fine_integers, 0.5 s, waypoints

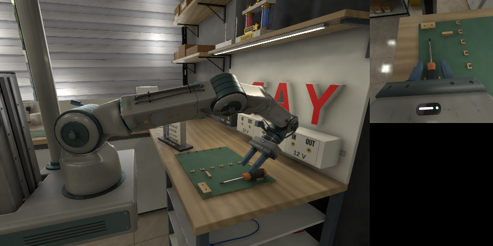R 588 27 946, -70 -3 -72, -4 100 0, 44. Base. Camera 193 -513 1285, 25 93 -25, 96 -27 -2
58791,2651,94599,509,-23679,178,4435,0,0,0

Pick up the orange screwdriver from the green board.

58804,2527,91917,435,-23680,203,4435,1,0,0
